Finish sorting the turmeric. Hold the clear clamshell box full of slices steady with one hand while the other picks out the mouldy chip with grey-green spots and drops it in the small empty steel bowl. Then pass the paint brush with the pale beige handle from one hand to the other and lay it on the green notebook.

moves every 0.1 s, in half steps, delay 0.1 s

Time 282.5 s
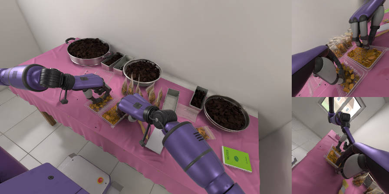C548 R485685375479592532424464555005t526566718i541597720m510598719r482573603l462571594e583617229 L445689408524597511422526443000t530434696i532402699m511424630r483430615l462432604e282652404

hold
hold
Li501500500m499500500
hold
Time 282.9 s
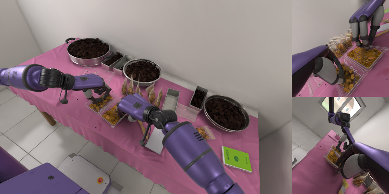C548 R485685375479592532424464555005t526566718i541597720m510598719r482573603l462572594e583617229 L445689408524597511422526443000t530434696i531402699m511424630r483430615l462432604e282652404

hold
hold
hold
hold
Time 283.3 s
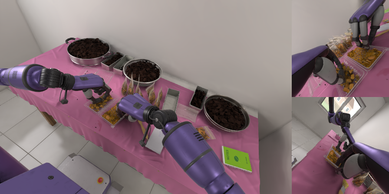C548 R485685375479592532424464555005t526566718i541597720m510598719r482573603l462572594e583617229 L445689408524597511422526443000t530434696i532402699m510424630r483430615l462432604e282652404

hold
hold
hold
hold
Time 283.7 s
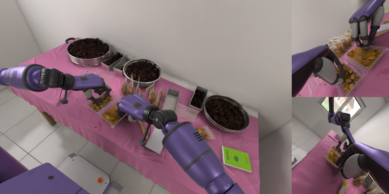C548 R485685375479592532424464555005t526566718i541597720m510598719r482573603l462572594e583617229 L445689408524597511422526443000t530434696i532402699m510424630r483430615l462432604e282652404

hold
hold
hold
hold
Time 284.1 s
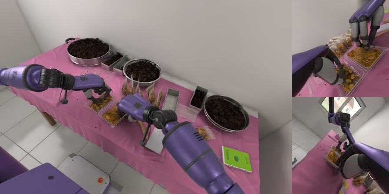C548 R485685375479592532424464555005t526566718i541597720m510598719r482573603l462572594e583617229 L445689408524597511422526443000t530434696i532402699m510424630r483430615l462432604e282652404

hold
hold
hold
hold
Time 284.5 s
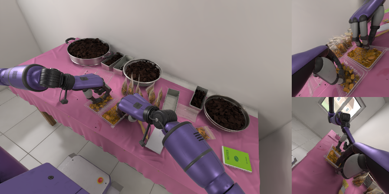C548 R485685375479592532424464555005t526566718i541597720m510598719r482573603l462572594e583617229 L445689408524597511422526443000t530434696i532402699m510424630r483430615l462432604e282652404

hold
hold
hold
hold
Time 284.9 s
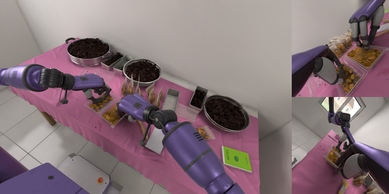C548 R485685375479592532424464555005t526566718i541597720m510598719r482573603l462572594e583617229 L445689408524597511422526443000t530434696i532402699m510424630r483430615l462432604e282652404

hold
hold
hold
hold
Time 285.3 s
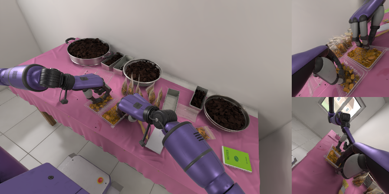C548 R485685375479592532424464555005t526566718i541597720m510598719r482573603l462572594e583617229 L445689408524597511422526443000t530434696i532402699m510424630r483430615l462432604e282652404

hold
hold
hold
hold
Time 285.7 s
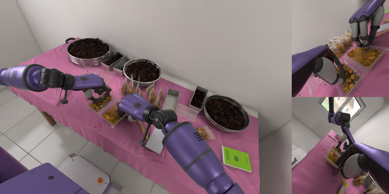C548 R485685375479592532424464555005t526566718i541597720m510598719r482573603l462572594e583617229 L445689408524597511422526443000t530434696i532402699m510424630r483430615l462432604e282652404

hold
hold
hold
hold
